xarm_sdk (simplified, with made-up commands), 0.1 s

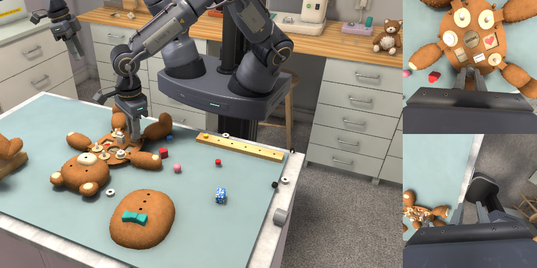R 381 -357 185, -12 23 -97, -87 -50 0, 28. L 506 -26 56, 0 0 -100, -37 -93 0, 19. Base. Camera 1127 583 625, -71 -43 -56, -52 85 0
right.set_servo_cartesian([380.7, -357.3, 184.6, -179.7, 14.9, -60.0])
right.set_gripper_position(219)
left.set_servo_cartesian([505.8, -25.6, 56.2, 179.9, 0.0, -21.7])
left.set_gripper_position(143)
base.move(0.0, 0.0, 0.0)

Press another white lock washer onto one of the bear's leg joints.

right.set_servo_cartesian([380.6, -357.1, 184.7, -179.7, 14.9, -60.0])
left.set_servo_cartesian([505.5, -25.6, 45.6, 179.9, 0.1, -21.7])
left.set_gripper_position(3)
base.move(0.0, -0.1, 0.0)
